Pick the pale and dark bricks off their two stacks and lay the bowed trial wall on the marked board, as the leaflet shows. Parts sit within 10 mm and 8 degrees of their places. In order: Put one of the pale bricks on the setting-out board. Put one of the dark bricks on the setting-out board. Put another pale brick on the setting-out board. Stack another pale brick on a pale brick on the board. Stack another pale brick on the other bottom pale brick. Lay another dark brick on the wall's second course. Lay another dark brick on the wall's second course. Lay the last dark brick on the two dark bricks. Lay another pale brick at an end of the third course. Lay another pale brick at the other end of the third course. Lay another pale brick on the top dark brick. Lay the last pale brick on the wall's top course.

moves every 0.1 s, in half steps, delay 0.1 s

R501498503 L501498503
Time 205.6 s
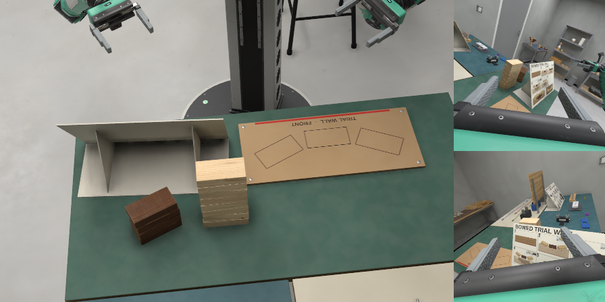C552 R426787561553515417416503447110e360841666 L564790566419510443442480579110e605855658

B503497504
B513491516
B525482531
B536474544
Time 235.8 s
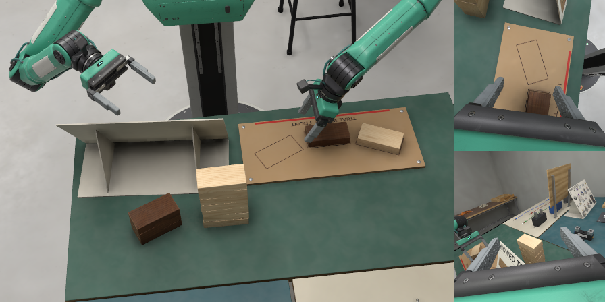C552 R433787513576515437436503423110e338841592 L530848535455589497492499600090e624775595

L418444435497502515500
L420444432497502515500e462494419
L423446429497500515500e456488418
L425446425497500515500
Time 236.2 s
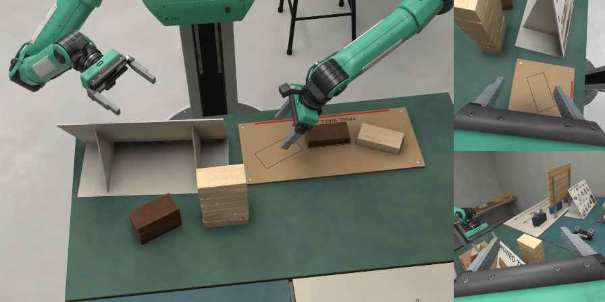C552 R433788513576515437436503423110e338842592 L512835518444583496493500600090e616774578

L429448423499500516500
L433450421499500516500
L436456419497500515500
L439460416497500515500
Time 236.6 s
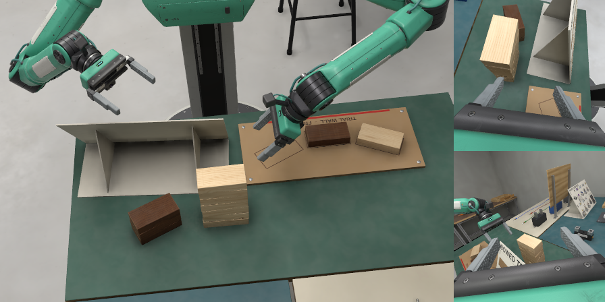C552 R433787513576515437436503423110e338842592 L499826503437577496493499600090e606774563

L446472423497500515500
L454486436497500515500
L467502459497500515500
L477510480498500513500
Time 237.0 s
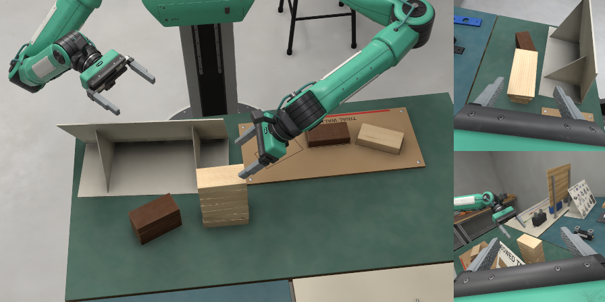C552 R433788513576515437436503423110e338842592 L489823488429570496494500600090e597778554

L487506494499500509500
hold
L501498503
L501500503
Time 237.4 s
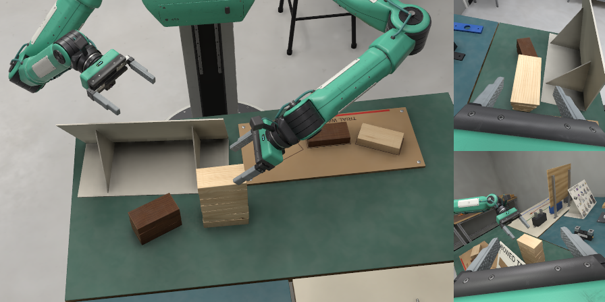C552 R433787513576515437436503423110e338842592 L487824487426567496494500600090e596780554

hold
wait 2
L502498504
hold
hold
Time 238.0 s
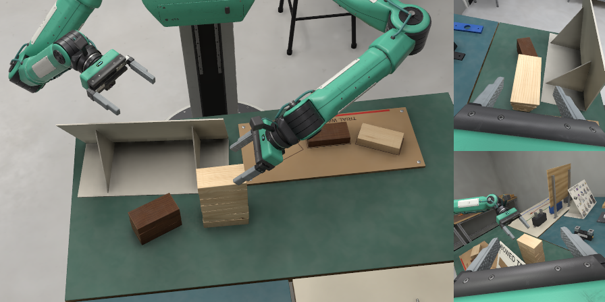C552 R433787513576515437436503423110e338842592 L488824488426567496494500600090e596781554

hold
L487514498499498502500e489498491
L473528497499496502500e481506485
L465536495500496500500e473516479
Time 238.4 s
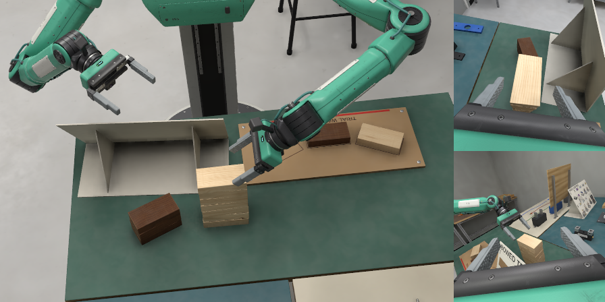C552 R433787513576515437436503423110e338842592 L485828487426567494493500600090e595781552

L463536497500496500492
L468534500
L476528500500498500485
L486516500
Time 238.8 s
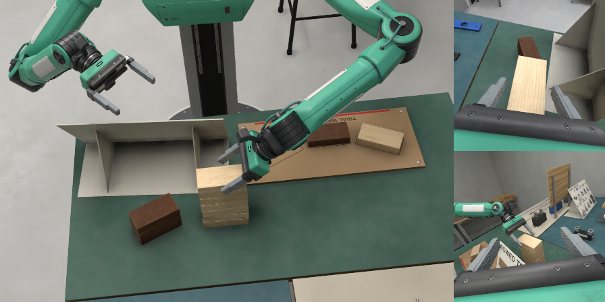C552 R433788513576515437436503423110e338841592 L478835486426567493491500600074e590784549

L492508502
L496502502
hold
hold
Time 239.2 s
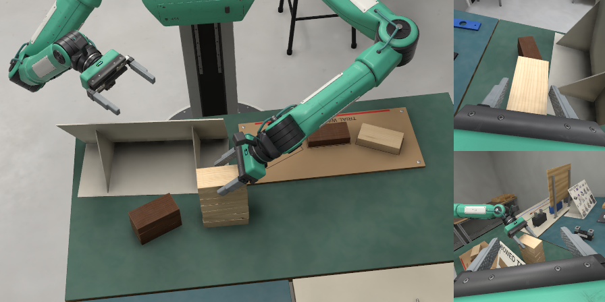C552 R433787513576515437436503423110e338841592 L477836486426567493490500600074e589785548

L501498503500500500474
hold
hold
hold
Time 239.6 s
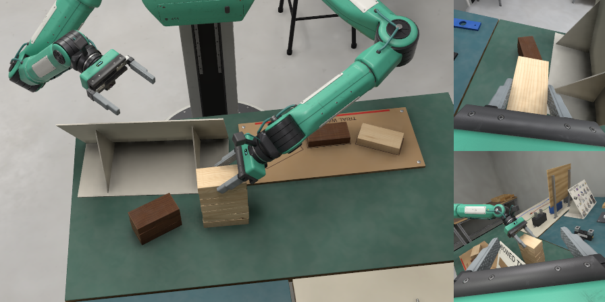C552 R433787513576515437436503423110e338841592 L477836486426567493490500600060e589785548

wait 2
L505482503
L513464509
L531452518498496499500
L549450531500490500500
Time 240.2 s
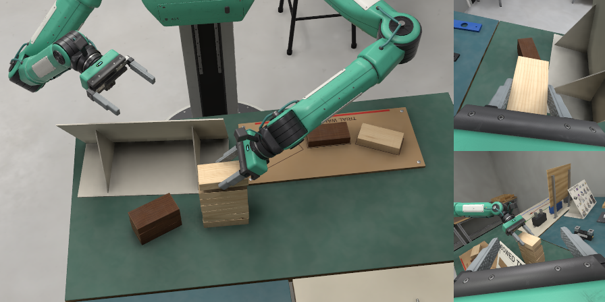C552 R433788513577515437436503423110e338841592 L481829488426567491488500599060e592782551

L566460545499486502500
L574478559499488502500
L575498567500488500500
L570512571503488499500e563488576
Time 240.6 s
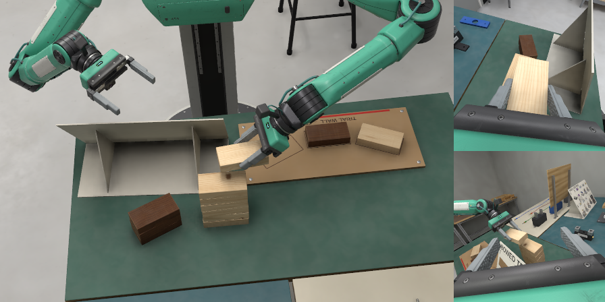C552 R433787513576515437436503423110e338841592 L496826501427567484478500598060e607777565

L560526572502488501500
L556536574500486500500
L549546574500488500500
L544554575500488500500
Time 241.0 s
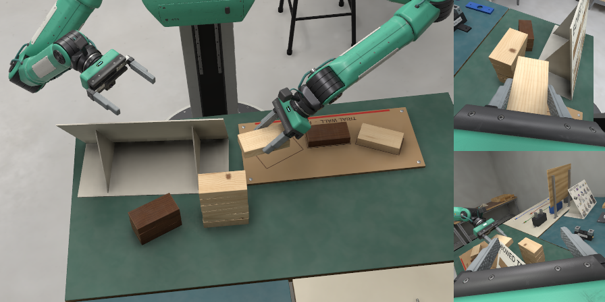C552 R433787513576515437436503423110e338842592 L507833514429566477470500595060e618777582

L537562571501488498500
L531568569501488498500
L526574566500486500500
L520576559500486500500
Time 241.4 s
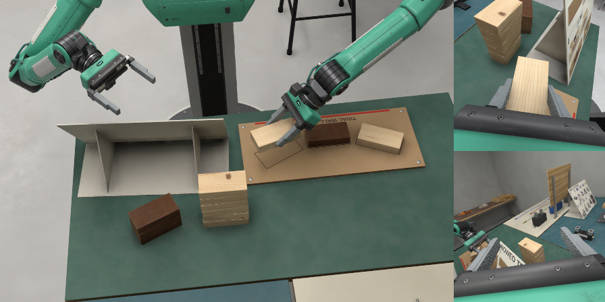C552 R433787513576515437436503423110e338842592 L514847528431567471461500592060e623781595

L514574551500488500500
L508568539500488500500
L503554524500486500500
L502536511501488498500
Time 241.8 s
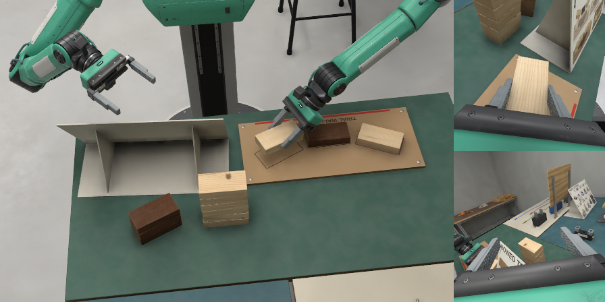C552 R433787513576515437436503423110e338842592 L516863536435567464451500587060e624787600

L502516504500492500500
hold
L499498502500500500500
hold
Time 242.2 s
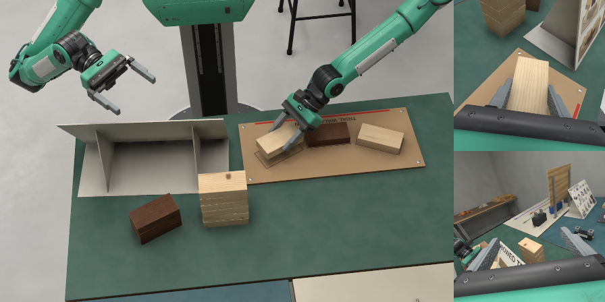C552 R433787513576515437436503423110e338842592 L516864537436567462449500586060e624789601

hold
hold
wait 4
L498510503e494504491
L497524505500498500500e494512491
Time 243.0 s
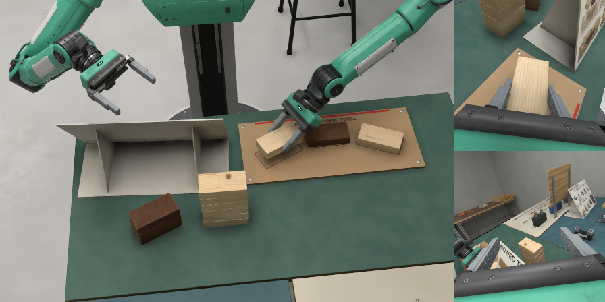C552 R433787513576515437436503423110e338842592 L516866537436567462449500586060e624789600

L497534505e491520489
L497536505
L499530502
L499520502
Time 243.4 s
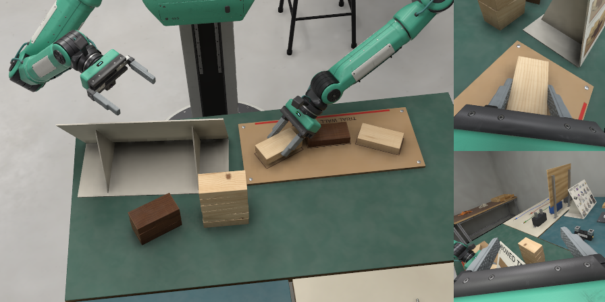C552 R433787513576515437436503423110e338841592 L515873537436567462448499586060e622793599

L501510503
L501502503498500499520
hold
hold
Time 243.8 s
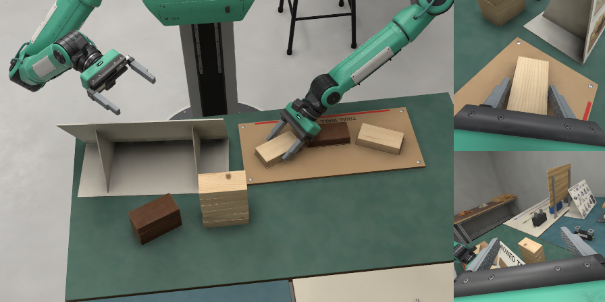C552 R433787513576515437436503423110e338841592 L515874537436567462448500586080e622794599

hold
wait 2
L504482505500500500510
L508464503
L506442492501504498500
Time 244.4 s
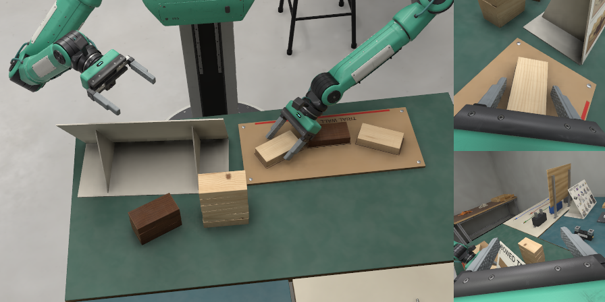C552 R433787513576515437436503423110e338841592 L516870537436567462448500586090e623792600

L496428478502508497500
L481422456502512497500e494450455
L467426442502516497500
L460430430503516495500
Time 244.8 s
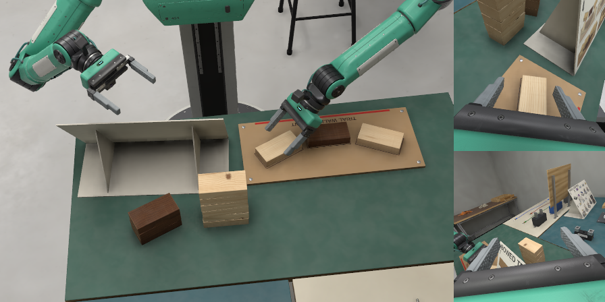C552 R433787513576515437436503423110e339841592 L513855529435569468456500590090e622782592

L456434425503516495500
L455436424501516496500
L454440426501516496500
L452442424502516494500e447480417
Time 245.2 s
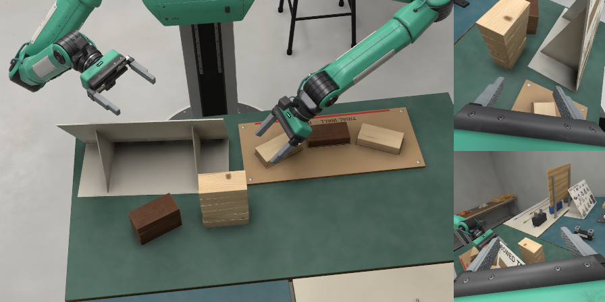C552 R433787513576515437436503423110e338841592 L504842512434572477467500594090e614778576

L450446423502516494500e445480420
L450448423501516496500e442486425
L449452422501516496500e436490426
L452466432501516496500e435496432
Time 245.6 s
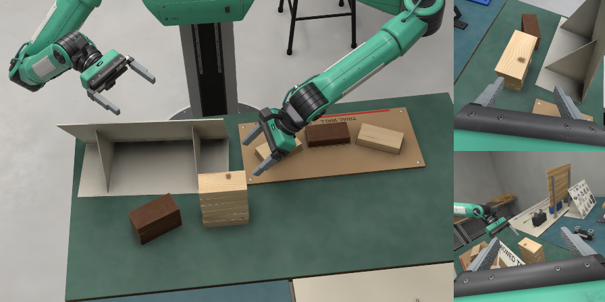C552 R433787513576515437436503423110e338841592 L493831493435575488481499598090e602774559

L456480444499516494500
L466500465499514494500
L477514484501512496500
L489512498499508497500
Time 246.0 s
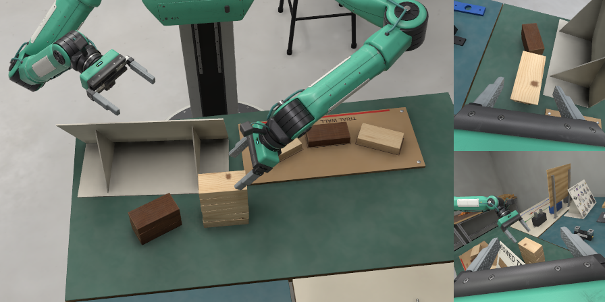C552 R433788513576515437436503423110e338841593 L486832487437577495491499600090e592775550

hold
hold
hold
hold
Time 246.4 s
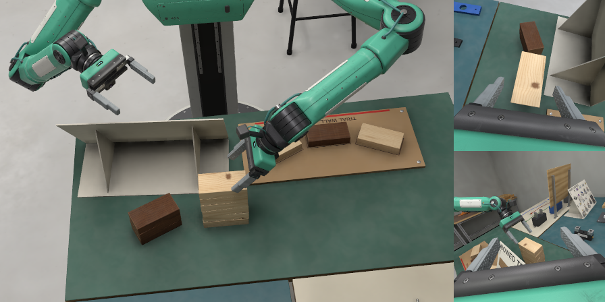C552 R433787513576515437436503423110e338841593 L486832487437577495491500600090e591775549

L502498501
hold
L503498502
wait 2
L499498502
L496504502
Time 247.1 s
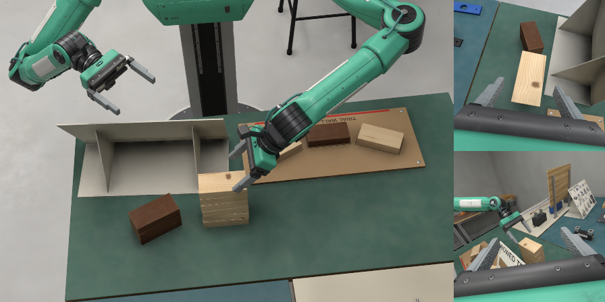C552 R433787513576515437436503423110e338841593 L486832487437577495491500600090e591775549

L489514502501504498500
L482526502
L474536502500504500500
L472538503500502500493
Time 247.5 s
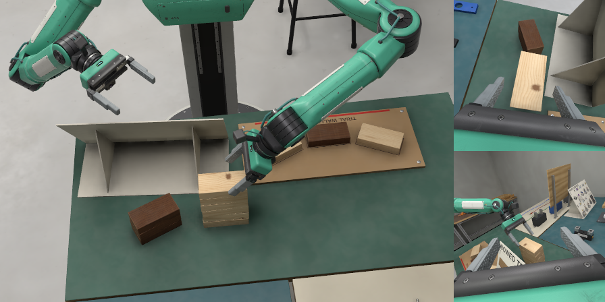C552 R433788513576515437436503423110e338841593 L482838487437578497494499600090e588778547

L474532502
L482524502498500499488
L489514502
L494504501
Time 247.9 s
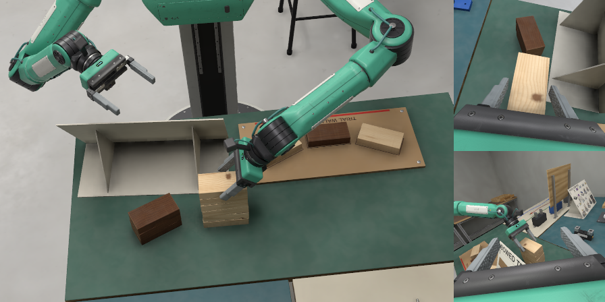C552 R433787513576515437436503423110e338841593 L478843486438578497494500600074e585781545

L499500502
hold
L501498503500500500474
hold
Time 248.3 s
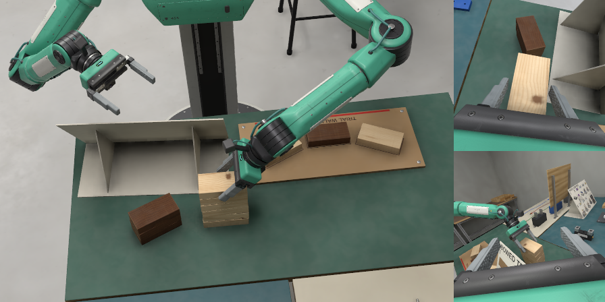C552 R433787513576515437436503423110e338841593 L478843486438578497494499600060e584781545

hold
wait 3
L502482504
L505464503
L508452506500492500500
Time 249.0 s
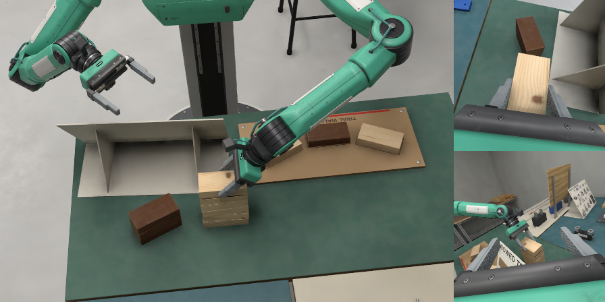C552 R433788513576515437436503423110e338841593 L479840487438578497494500600060e585779545

L513452509500480500500e521462512
L519454511500472500500e528452516
L525456512500466500500
L528462516500464500500
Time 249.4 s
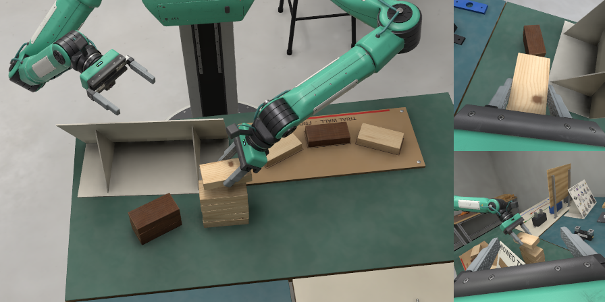C552 R433787513576515437436503423110e338841592 L482831488440578485475500597060e591770549

L530468523500464500500
L533474527502464501500
L533480529502462501500
L531486533500462500500
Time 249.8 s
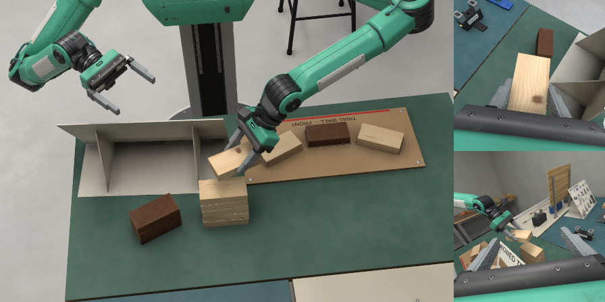C552 R433787513576515437436503423110e338841592 L489826493446578469450499586060e598761555

L532490536500464500500
L533496537500464500500e520490523
L530500537501464498500e515496517
L529506539503462499500e513510513
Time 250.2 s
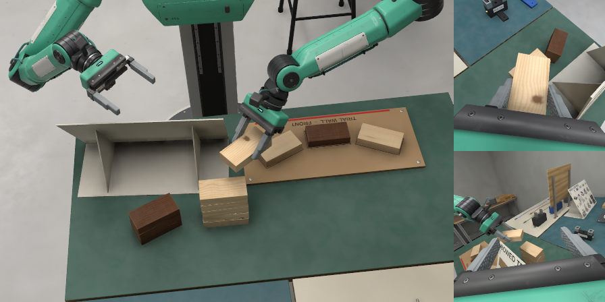C552 R433787513576515437436503423110e338841592 L496825500456578456429500570060e602759561

L529510539502462501500e511516512
L527514539500462500500
L524518540500464500500
L524520540501462498500
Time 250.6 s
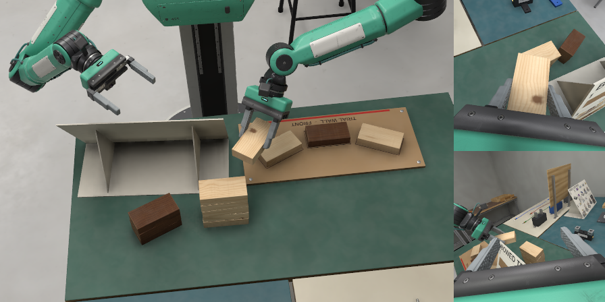C552 R433787513576515437436503423110e338842592 L501828508470578445412500548060e605763563

L523522537501462498500
L520524538500462500500
L519528537500464500500e482522481
L518530538501464498500
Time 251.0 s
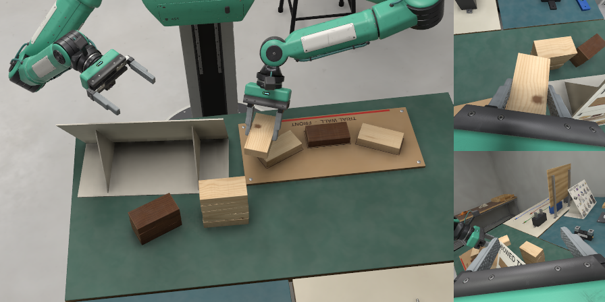C552 R433787513576515437436503423110e338841592 L506834517488579439402500519060e603768561

L516532537501462498500
L514532536500462500500
L513534535500462500500
L513536535500462500500e465536469
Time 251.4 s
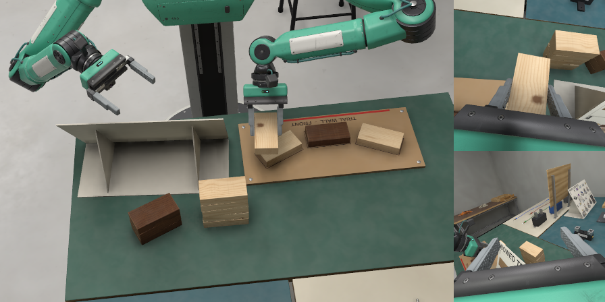C552 R433787513576515437436503423110e338841592 L509840523503579438400499494060e598776555

L511536534501464498500
L508536532501464498500
L508540532501462498500
L507542526500464500500e457532474
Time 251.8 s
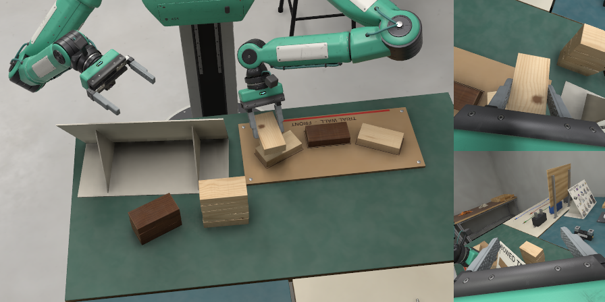C552 R433787513576515437436503423110e338842592 L511849530522579443407500464060e590785549

L506542523500468500500e456514473
L505538518500474500500e457500474
L504530512501482498500e468496479
L501516506500490500500e480492487
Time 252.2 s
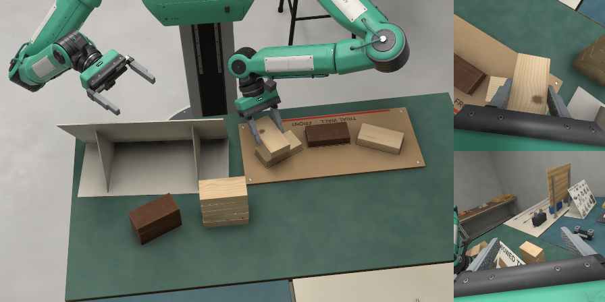C552 R433788513576515437436503423110e338842592 L512857533532579447414500449060e582786544

L501504503e493494496
L501498503500500500500e500500500
Le500500500
hold
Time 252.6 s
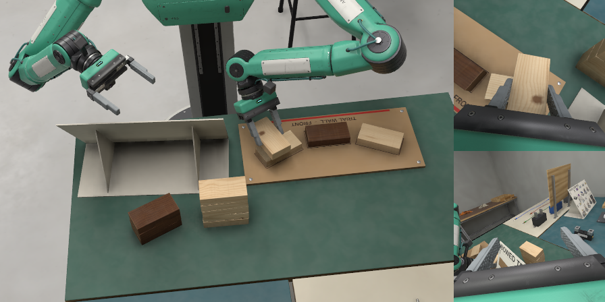C552 R433787513576515437436503423110e338841592 L512857533532579447414500449060e581786543

hold
L503512502498500499500
L504526501
L503536499497500501500
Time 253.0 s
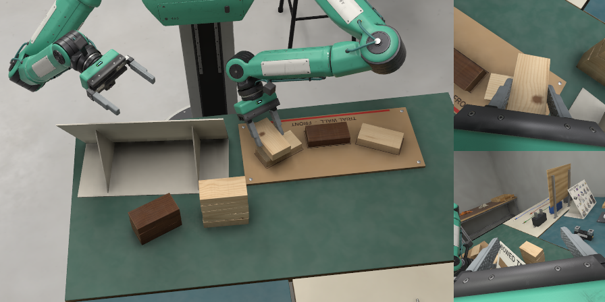C552 R433787513576515437436503423110e338841593 L512861533532578447414500448060e580787543

L502536501
L501530503
L501520503
L502510501
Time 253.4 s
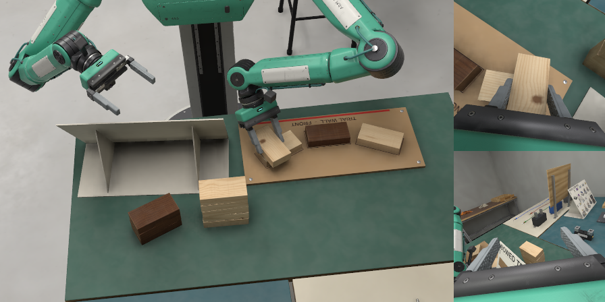C552 R433787513576515437436503423110e338841592 L512867533532578446414500449060e580792544

L502504501498500499520
hold
L501498503500500500500
hold
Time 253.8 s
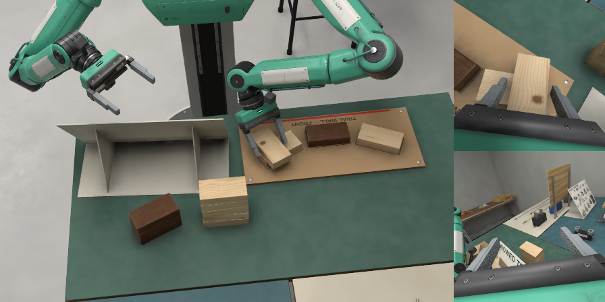C552 R433787513576515437436503423110e338841592 L512867533532578446414500448080e579792544

hold
hold
L497482508500500500510
L495466511e497482493
L492458509500504500500e496474492
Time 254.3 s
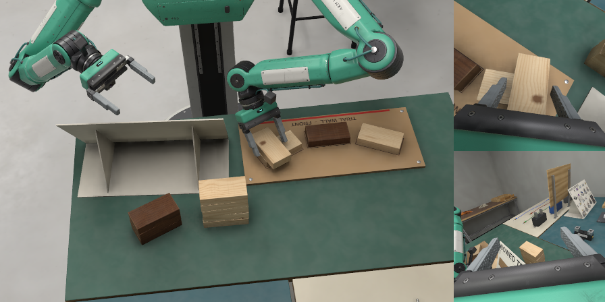C552 R433788513576515437436503423110e338841592 L512865533532578446414500449090e579791543

L491456506500510500500e501470496
L492456502500520500500e512462501
L493456496500528500500
L493456488500532500500
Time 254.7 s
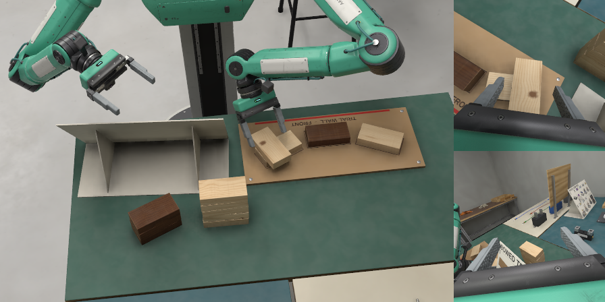C552 R433787513576515437436503423110e338841593 L510856534526578443409500458090e581783543

L493458486502534501500
L492460483506536502500
Re499500497 L495462479506536502500e545442530
L494462477506538502500e543440533
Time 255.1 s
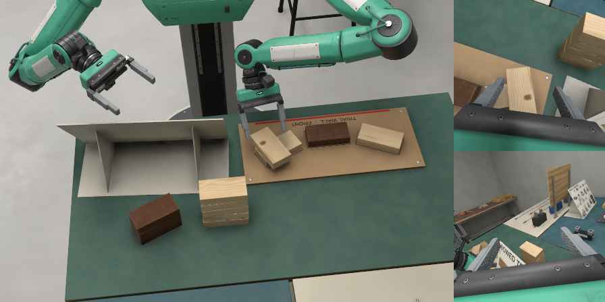C552 R433787513576515437436503423110e338841592 L508848530511580441402500482090e589772548

L492464476507536500500
L493468474509536501500
L493470471509536501500
L494470469507536500500
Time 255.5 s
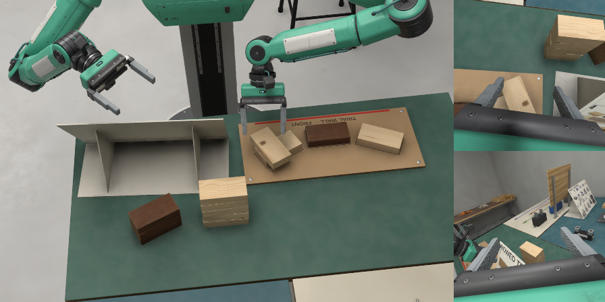C552 R433787513576515437436503423110e338841592 L507840524493583445401500512090e597762555

L492470468504536501500e518462527
L491472467503536499500
L491474467500538500500
L491478467499538502500
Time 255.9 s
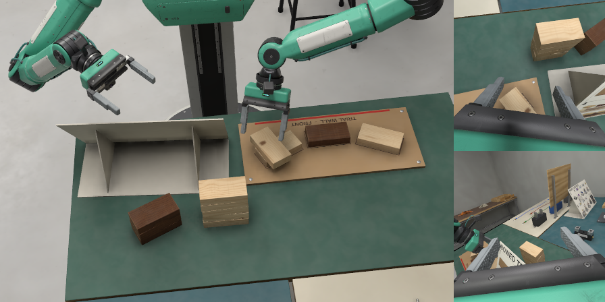C552 R433787513576515437436503423110e338841592 L505835517480585451408500538090e601755560

L490478464497536501500
L488480463496536502500e500476507
L487482462494536506500
L487484462491536506500
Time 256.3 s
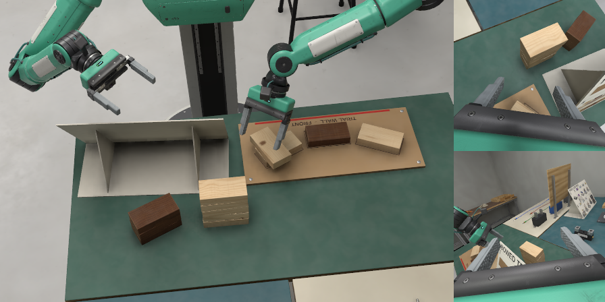C552 R433787513576515437436503423110e338841592 L502831508466583456421500562090e602751563

L487486462491536506500
L487490462492536509500
L484492463491534511500e489494491
L481496463491534511500e490504486
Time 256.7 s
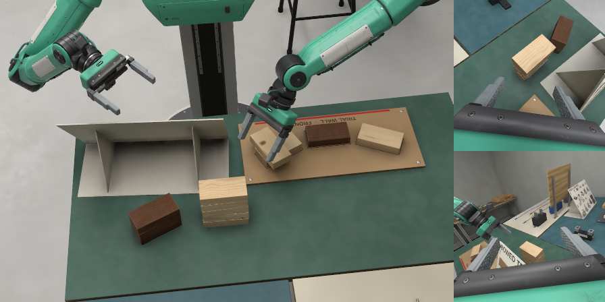C552 R433787513576515437436503423110e338841592 L499829500450578463440500580090e602750562

L481498463491534511500e491522484
L482504466493534510500
L481506468493534510500
L478512471495536511500
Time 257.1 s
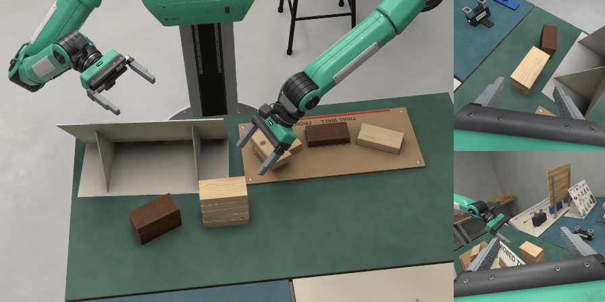C552 R433787513576515437436503423110e338841592 L495830492436572473461500592090e601758559

L478518476496536509500
L475522481496534509500
L476524486497532508500
L477526494499526504500
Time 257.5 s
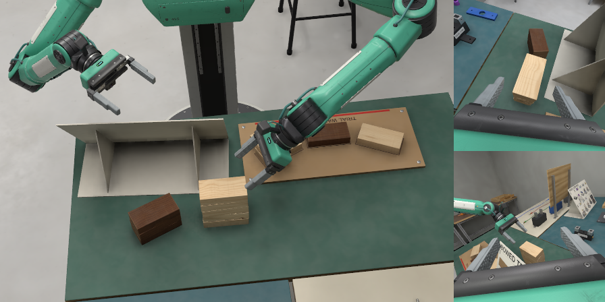C552 R433787513576515437436503423110e338841592 L491834487427568487483500599090e597775554

L481524499499518502500
L489512502499508502500
L496502502
hold
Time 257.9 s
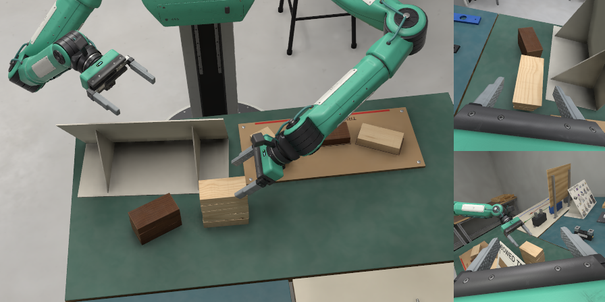C552 R433787513576515437436503423110e338841592 L487838487425566496494500600090e594779552

hold
L489514502
L476528503
L466536504500498500500e471510478
